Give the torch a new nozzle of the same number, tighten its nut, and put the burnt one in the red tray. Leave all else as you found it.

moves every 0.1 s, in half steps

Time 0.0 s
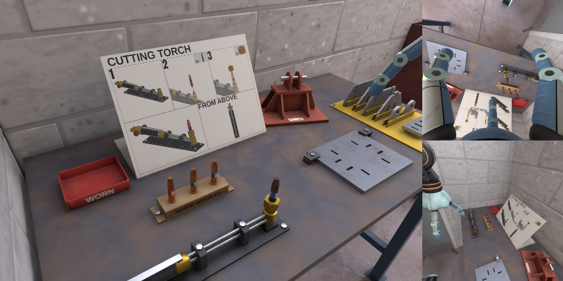C535 R578544333500600500405500467142t500418647i571541647m429541647e630475264

hold
B503502500
B512506500
B523512500
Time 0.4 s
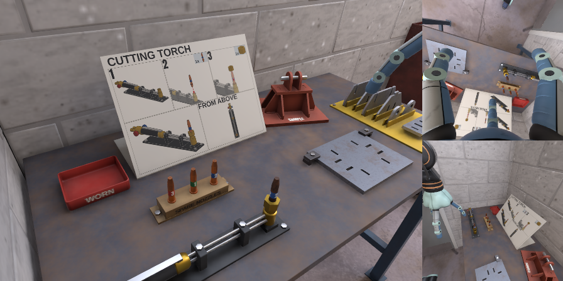C535 R576543334500600500405500467142t500418647i571541647m429541647e629475265

B534518500
B543523500
B550527500
B554529500
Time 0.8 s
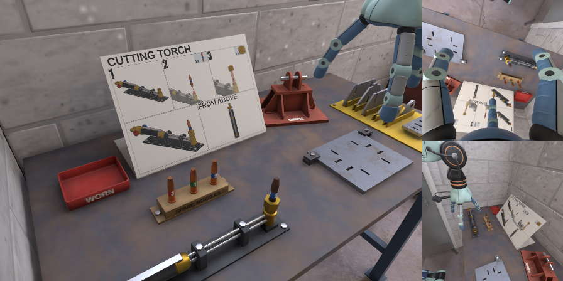C535 R559544350500600500405500467142t500418647i571541647m429541647e614475279

B555529500
B554528500
B549526500
B544524500
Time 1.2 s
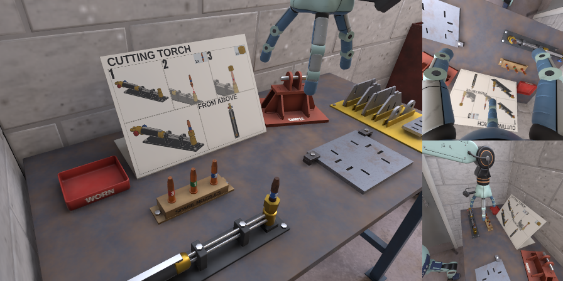C535 R542544367500600500405500467142t500418647i571541647m429541647e595475297

B536520500
B526514500
B515507500
hold
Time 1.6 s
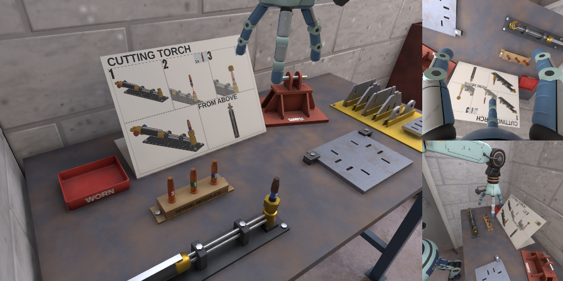C535 R532544377500600500405500467142t500418647i571541647m429541647e584475307

hold
hold
hold
hold
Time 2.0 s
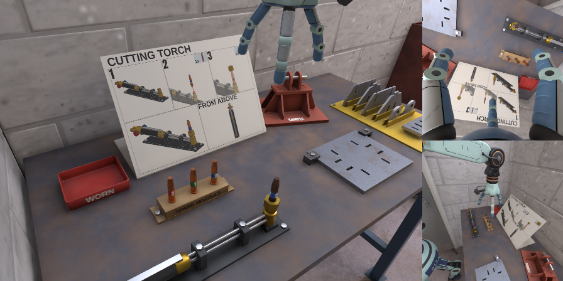C535 R533544376500600500405500467142t500418647i571541647m429541647e585475307

hold
hold
R501514483500542500500t500503500i497498500m503498500
R500530467500584500500t500512500i490494500m510494500
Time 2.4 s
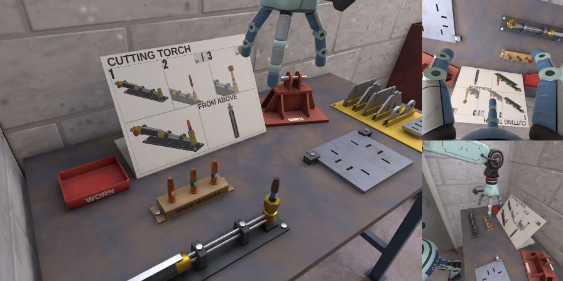C535 R533546374500600500401500488142t500420647i569540647m431540647e585475306

R501536460500598500500i490494500m510494500
R500536459500598500500t500510499i491495499m509495499
R500534462500598500500t500507499i491495499m509495499
R500534462500598500500t500506500i490495500m510495500
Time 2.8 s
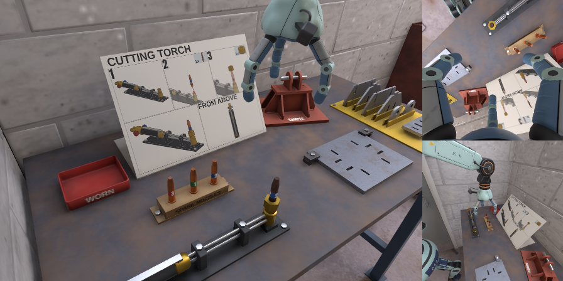C535 R532554365500600500419500559114t500434646i556532646m444532646e588473302

R500534462499596502500t500505500i489494500m511494500
R500534462499598502500t500506500i489494500m511494500
R501534460500600500500t500507500i490494500m510494500
R500534462500598500500t500508500i490494500m510494500
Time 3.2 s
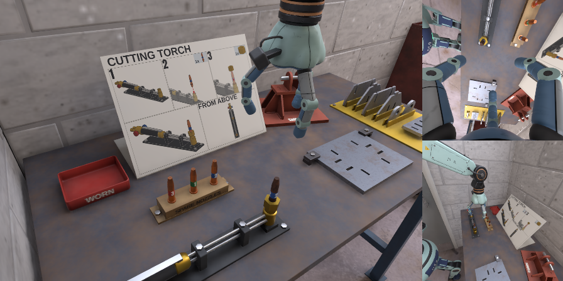C535 R532562356500600500482500598090t500441646i544525647m456525647e590472298

R500536462499598502500t500509500i490494500m510494500
R501536463499596502500t500509500i490494500m510494500
R501538463500598500500t500509500i490494500m510494500
R500542467500596500500t500511500i491495500m509495500
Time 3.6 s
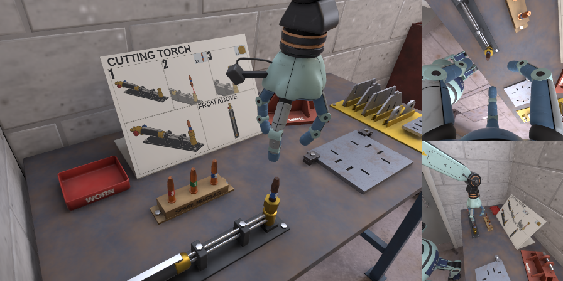C535 R532569349500600500545500589068t500451646i534519647m466519647e591471296

R500550477500588500500t500512500i496497500m504497500
R500554487500572500500t500512500i497498500m503498500
R501538496499542502500t500505500
R501520498t500509498i485492495m515492495
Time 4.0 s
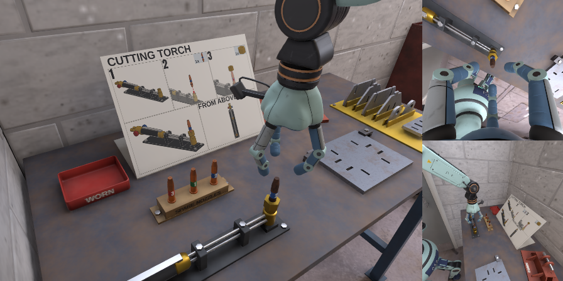C535 R532580346500600500584500554051t500464646i528516647m472516647e589472298

R500506500500502500500t500504500i499500500m501500500
Rt500511498i488493496m512494496
Rt500500501i506504502m494504502
hold
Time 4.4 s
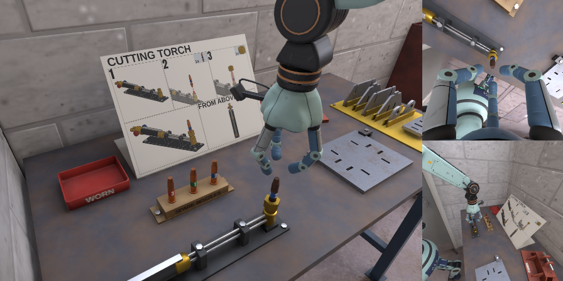C535 R532580346500600500584500554036t500471646i521513645m479513645e589472298

R500506500
R500530500i504502501m496502501
R498556499
R497566500
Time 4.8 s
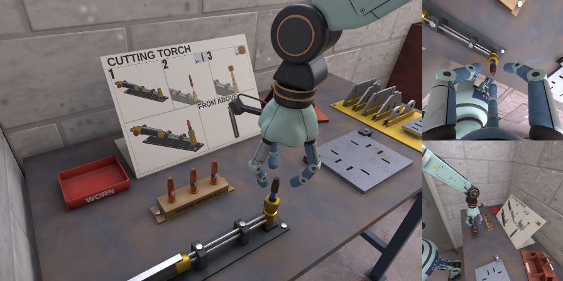C535 R532589346500600500584500554047t500468646i527516646m473516646e586473301

R500570500
R500568500
R500560500
R500542500
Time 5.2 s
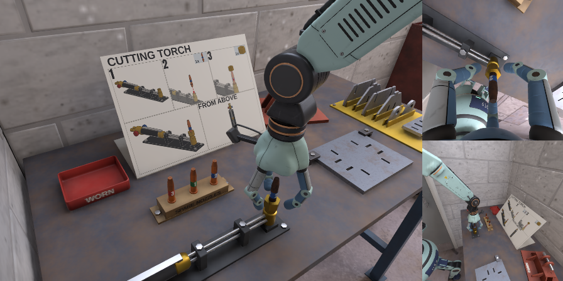C535 R532603346500600500584500554047t500468646i527516646m473516646e579477308

R500522500
R503510500
hold
hold
hold
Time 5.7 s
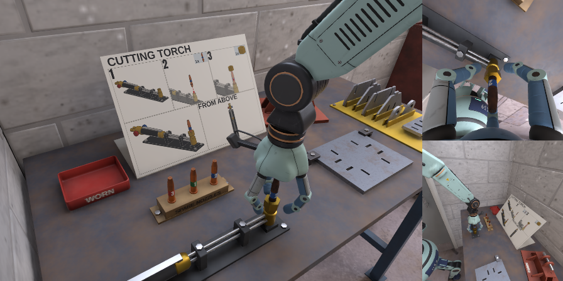C535 R532605346500600500584500554047t500468646i527516646m473516646e577478309

R500500500500514500500t500512500i490494500m510494500
R500500500500526500500
R500500500500518500500t500512500i490494500m510494500
Rt500502499i496498499m504498499
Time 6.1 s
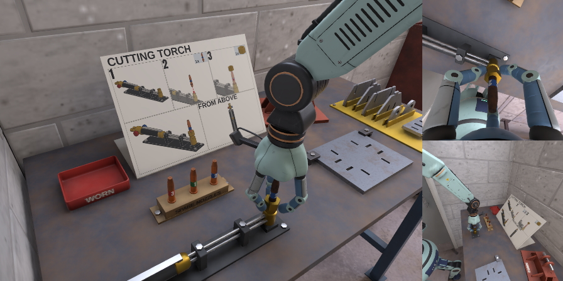C535 R532605346500600500590500544026t500480647i518511647m481511647e577478309

Rt500506497i492495496m508495496
R502500501500496500500t500510495i487492493m513492493
R500500500500486500500m513492493
R500498500500474500500t500508497i491495495m510495495
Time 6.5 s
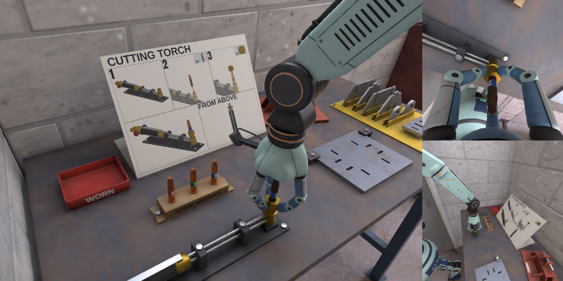C535 R532605346500600500588500548022t500481646i516509646m483509646e577478309

R500498500500454500500
R500498500500434500500
R500498500500414500500
R500498500500400500500t500508497i491494496m511495495
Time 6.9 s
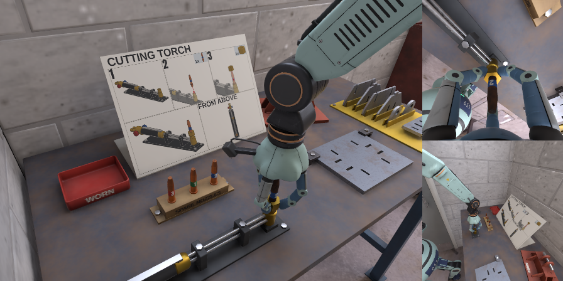C535 R532605346500600500563500577022t500481646i516510646m483509646e577478309

R500498500500394500500t500510496i489493494m512494494
R500498500500392500500t500511495i488492493m514493493
R502498501500390500500i487491493m515492492
R502498501500390500500t500511495
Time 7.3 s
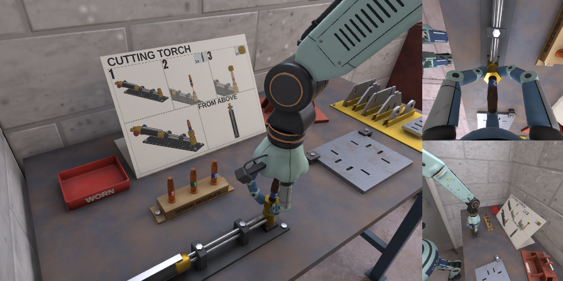C535 R532605346500600500478500597022t500481646i516509646m483509646e577478309

R500498500500392500500
R500498500500392500500
R500498500500392500500
R500498500500392500500
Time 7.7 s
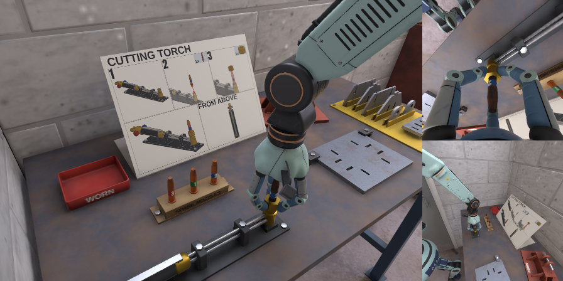C535 R532605346500600500413500549022t500481646i516509646m483509646e577478309

R500498500500394500500
R500498500500392500500
R499498502500392500500
R499498502500390500500
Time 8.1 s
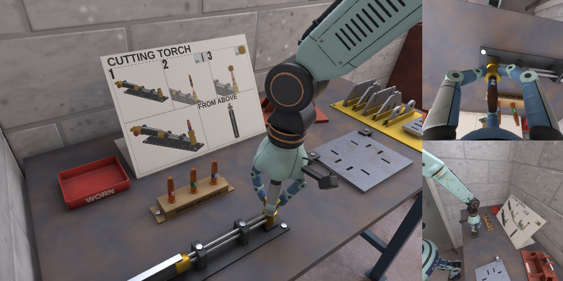C535 R532605346500600500404500471022t500481646i517509646m484509646e577478309

R500498500500390500500
R500498500500392500500
R500498500500392500500
R500498500500392500500
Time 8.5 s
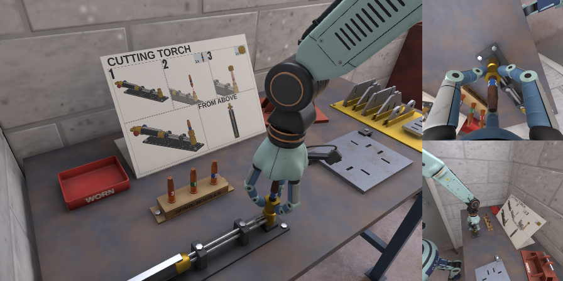C535 R532605346500600500457500410022t500481646i517509646m484509646e578478309

R500498500500390500500
R500498500500392500500
R500498500500392500500
R500498500500400500500
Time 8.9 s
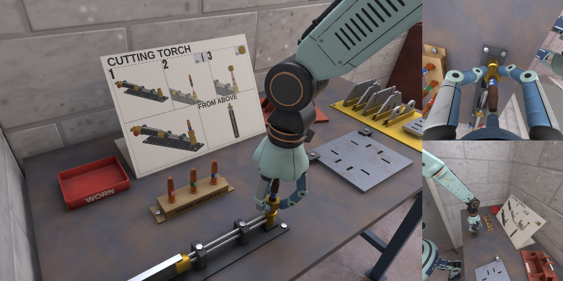C535 R532605346500600500537500407022t500481646i516509646m484509646e577478309

R500498500500438500500
R500498500500478500500
Rt500509496i489492494m511493494
Rt500507497i492494496m509495496
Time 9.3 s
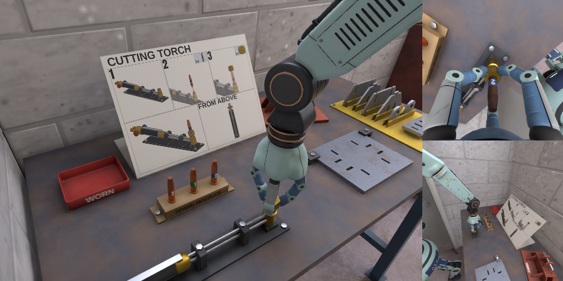C535 R532605346500600500562500422022t500481646i517509646m483510646e578478309

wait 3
R500498500
hold
hold
R500498500500504500500t500504499i496497498m505497498
R501498498500512500500t500499500i499500500m501500500
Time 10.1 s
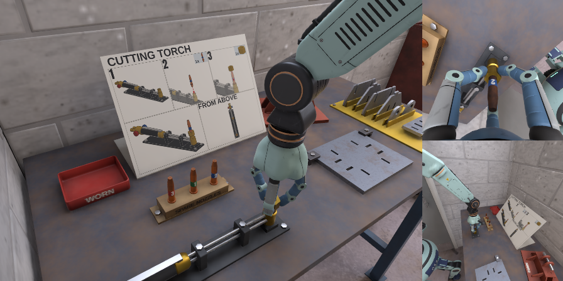C535 R532604346500600500560500420023t500481646i517509646m483510646e578478309

R501498498500536500500t500498500i502501500m498501500
R500498500500562500500t500496500i503502500m496502500
R500500500500586500500t500496500i504503500m496502500
R500500500500602500500
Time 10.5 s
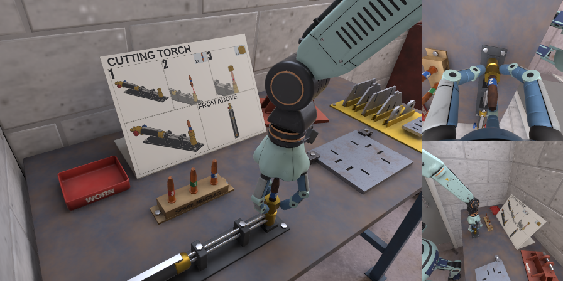C535 R532604346500600500511500401032t500476646i521511646m480512646e578477309

R500500500500608500500
R500500500500608500500t500499500m498501500
R500500500500610500500t500499500i501501500
R500500500500608500500
